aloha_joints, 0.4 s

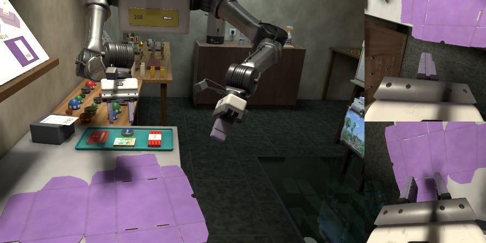R joints 43 -1 -30 73 11 -82 18, 679 -41 1032, 50 11 -86, 21 -98 0, 41. L joints 62 36 -75 70 72 -40 -54, 704 219 1003, 53 -37 -76, -84 -19 -50, 0. Torso joints 482. Base. Camera 1429 105 1340, -92 2 -38, 1 100 4
[1.084, 0.630, -1.306, 1.223, 1.254, -0.703, -0.942, 0.00, 0.759, -0.020, -0.518, 1.274, 0.189, -1.432, 0.310, 0.43, 0.482, 0.000, 0.000, 0.000]

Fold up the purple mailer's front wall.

[1.089, 0.634, -1.305, 1.231, 1.252, -0.710, -0.935, 0.00, 0.763, -0.019, -0.520, 1.280, 0.192, -1.440, 0.312, 0.43, 0.441, 0.000, 0.000, 0.000]
